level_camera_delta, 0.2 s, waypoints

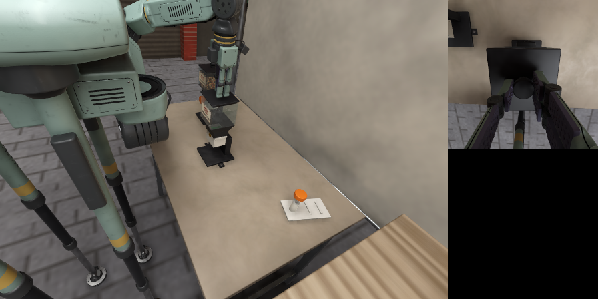R 18 302 668, 1 100 6, 45 5 -89, 27. Base. Camera 608, 7 65 76, 99 -10 0

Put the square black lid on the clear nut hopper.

R500502501494500501491 B500500500
